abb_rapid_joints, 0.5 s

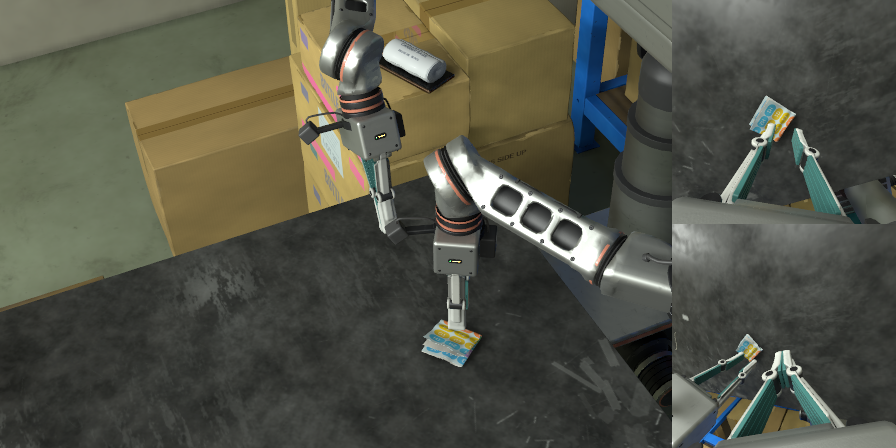R joints 85 13 -88 81 -110 82 -140, 570 54 121, -1 38 -93, 3 -93 -38, 0. L joints 66 37 -71 103 112 -120 70, 526 206 54, 0 0 -100, -53 -85 0, 30. Torso joints 291. Camera 988 1147 1227, -21 -70 -69, -93 36 -8
T_ROB_R: MoveAbsJ [85.4,13.4,-88.2,80.8,-109.8,82.2,-140.0], vmax, fine, tool0;
T_ROB_R: g_MoveTo 0.0;
T_ROB_L: MoveAbsJ [66.0,37.1,-70.9,102.8,112.0,-120.2,70.1], vmax, fine, tool0;
T_ROB_L: g_MoveTo 30.1;
Set_torso [291.1];

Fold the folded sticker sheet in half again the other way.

T_ROB_R: MoveAbsJ [85.5,13.4,-88.2,80.9,-109.9,82.1,-139.9], vmax, fine, tool0;
T_ROB_R: g_MoveTo 0.3;
T_ROB_L: MoveAbsJ [72.9,38.5,-80.1,102.8,112.1,-111.9,133.4], vmax, fine, tool0;
